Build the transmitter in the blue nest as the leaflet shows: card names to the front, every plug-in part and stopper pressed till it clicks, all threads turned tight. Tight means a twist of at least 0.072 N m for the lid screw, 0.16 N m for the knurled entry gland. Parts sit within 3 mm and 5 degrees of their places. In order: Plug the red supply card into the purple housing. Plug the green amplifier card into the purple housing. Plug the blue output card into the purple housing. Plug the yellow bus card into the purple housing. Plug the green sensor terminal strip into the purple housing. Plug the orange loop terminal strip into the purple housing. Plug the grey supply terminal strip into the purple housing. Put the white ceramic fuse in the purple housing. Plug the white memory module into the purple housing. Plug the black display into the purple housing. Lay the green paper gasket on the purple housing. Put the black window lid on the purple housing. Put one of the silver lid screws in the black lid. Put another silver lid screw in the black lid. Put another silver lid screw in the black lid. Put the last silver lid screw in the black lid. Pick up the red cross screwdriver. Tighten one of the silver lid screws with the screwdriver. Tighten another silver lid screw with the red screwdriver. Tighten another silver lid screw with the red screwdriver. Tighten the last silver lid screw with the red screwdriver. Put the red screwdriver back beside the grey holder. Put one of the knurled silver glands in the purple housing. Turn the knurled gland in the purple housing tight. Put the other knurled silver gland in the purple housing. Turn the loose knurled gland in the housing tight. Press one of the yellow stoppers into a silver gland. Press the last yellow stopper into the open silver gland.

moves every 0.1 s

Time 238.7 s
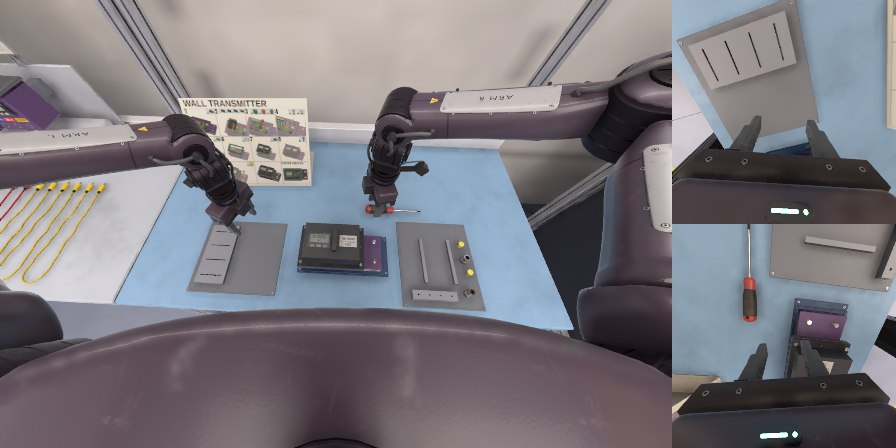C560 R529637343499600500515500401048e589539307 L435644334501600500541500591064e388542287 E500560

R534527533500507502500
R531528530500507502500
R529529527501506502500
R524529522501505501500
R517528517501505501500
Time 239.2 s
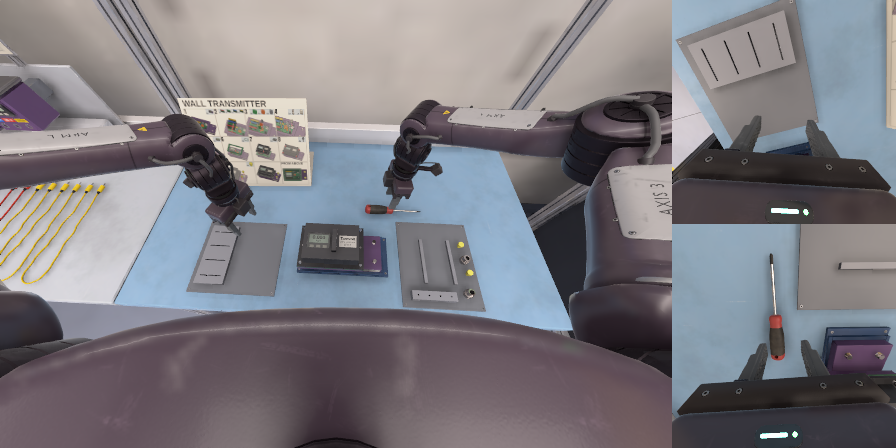C560 R547654361495600499502499400048e589550307 L435644333500600500541500591064e387542287 E500560

R509524509
R504518502501502500500
R500509499
R500502498500500500500
hold
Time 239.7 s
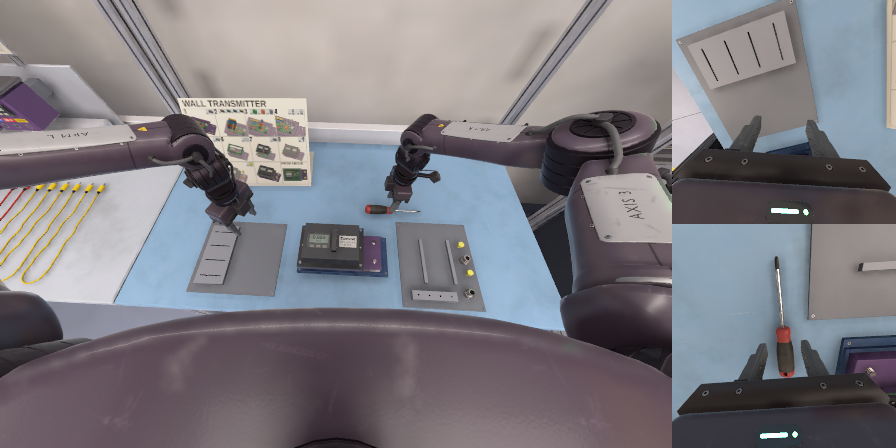C561 R549663364494600500498500400048e587555308 L435644333500600500541500591064e387542286 E500560

hold
hold
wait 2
R500508499
R499517499
R499522499
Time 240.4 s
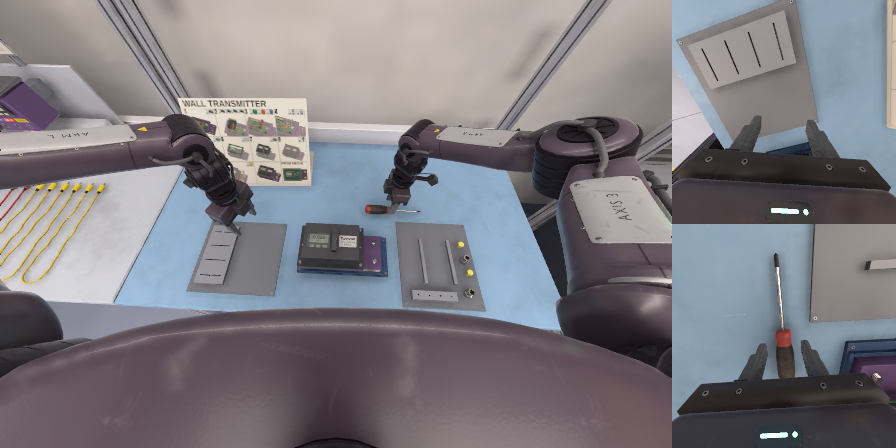C560 R549667364494600500498500400048e585557308 L435644333500600500541500591064e387542287 E500560

R500522499501501500500
R501519498
R500514499
R500506498
R501501498
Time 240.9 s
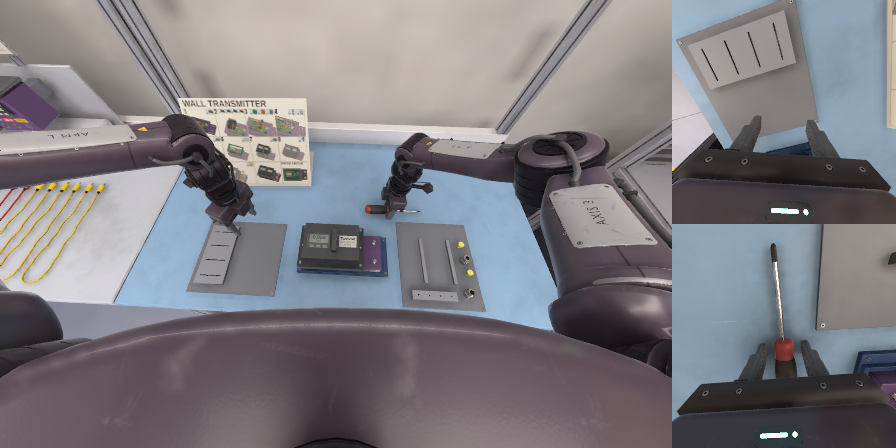C561 R549675364494600500497500400048e582563308 L435644333500600500541500591064e387542286 E500560

hold
R501499499500500500460
R500499499500500500460
R500499498500500500460
hold
hold
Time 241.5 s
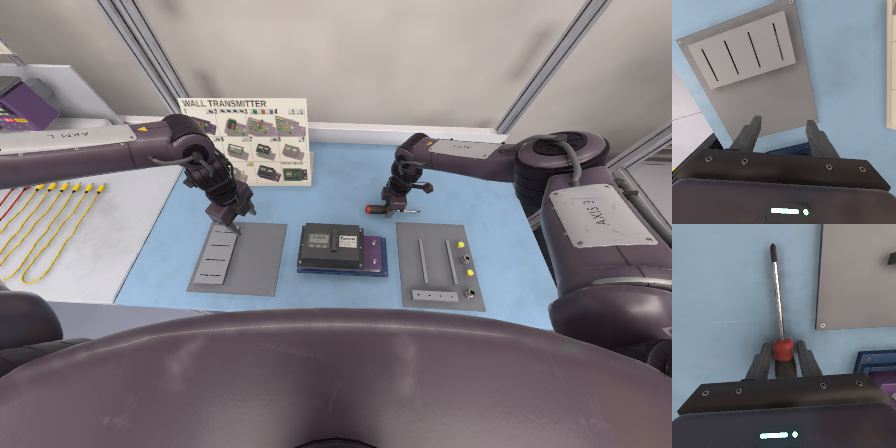C561 R549675364494600500497500400037e582563308 L435644333500600500541500591064e387542287 E500560

R501499499500500500463
hold
hold
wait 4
R500489499
R500478498e503485501 L502498499500500500486
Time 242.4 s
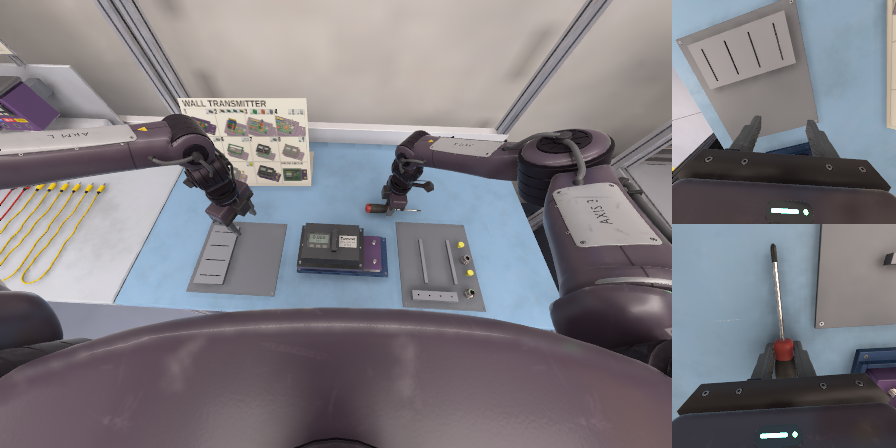C561 R549672364494600501497500400027e583562308 L435644333500600500541500591064e387542286 E500560

R500468498500500501500 L510493499500498497500
R498462496500499504500 L520487498500496493500
R495456494500499508500 L530482498500494489500
R492453491500500512500 L538477499499493486500
R490451490500500515500 L543473498498493484500
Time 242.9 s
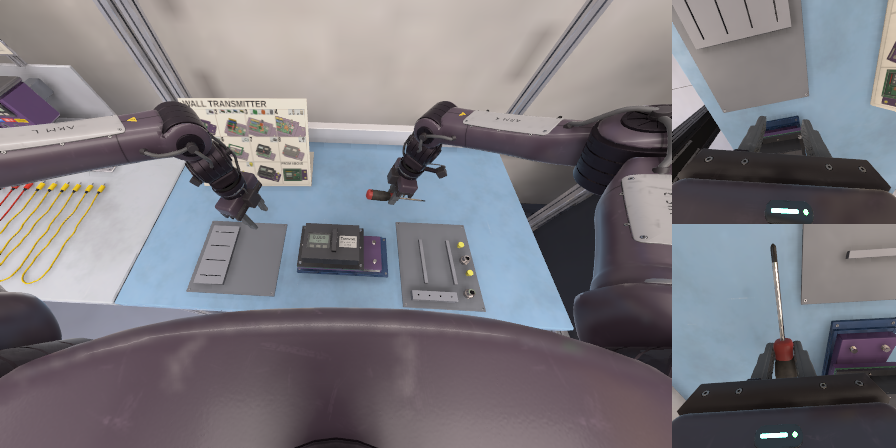C560 R546650361481598501498501400027e595551304 L450635333519598500532494595050e386542285 E500560

R489451489499499515500e524484484 L546471498498492483500e499498499
R485453485499499515500e521485484 L547471499498492482500
R479457480500500515500 L546471499497492482500
R474464474500500515500 L546470499496492482500
R470473468500499515500 L546470499496492483500
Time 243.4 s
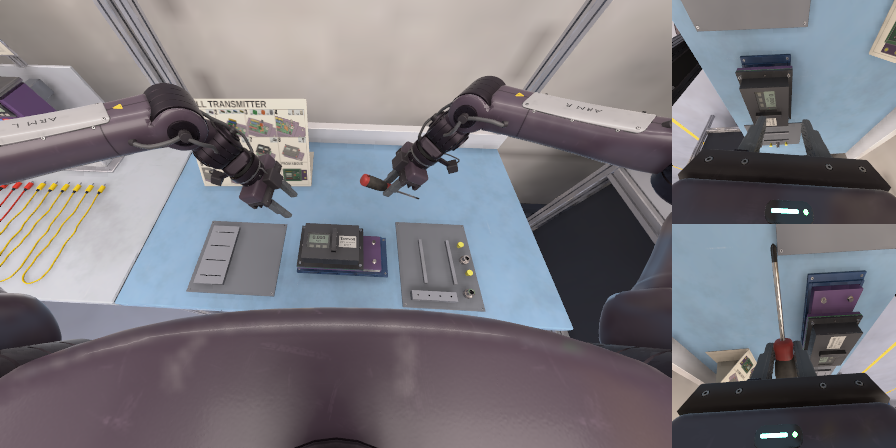C560 R535628351454589501499500400027e609545293 L475619333549587500514492599050e385542284 E500560

R468482465500499515500 L545470498495493483500
R467488465500499514500 L544470498495494483500
R471492469499500512500 L539474499495494484500
R476494474499500510500 L533478499496495487500
R483496481500500508500 L524483500497497490500e503502506
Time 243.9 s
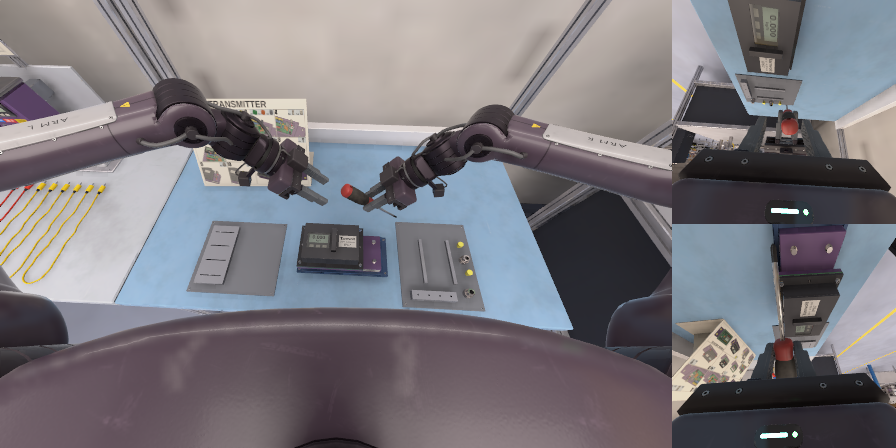C560 R520622336437577500499500400027e617551285 L495606333570572499502498600050e387546287 E500560

R489497488500500505500 L516488500498498493500
R495498494 L508494499
hold
hold
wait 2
R500500498
